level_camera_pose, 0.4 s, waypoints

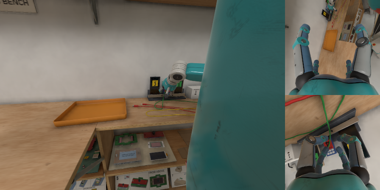R 150 187 599, -7 66 75, -37 -71 60, 34, tips 0 -24 123, 23 0 123, 0 23 123, -24 0 123. L -247 -162 17, 39 55 74, 85 9 -52, 126, tips 0 73 123, 73 0 123, 0 -73 123, -73 0 123. Base. Head -57 20. Camera 281, 0 34 94, 100 0 0
R538547400493566575463429560034t500500500i500500500m500500500r500500500 L438460254539555574585509448126t500500500i500500500m500500500r500500500 B500500500 E500500

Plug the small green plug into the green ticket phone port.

R540553409495565576468427560034i501500500
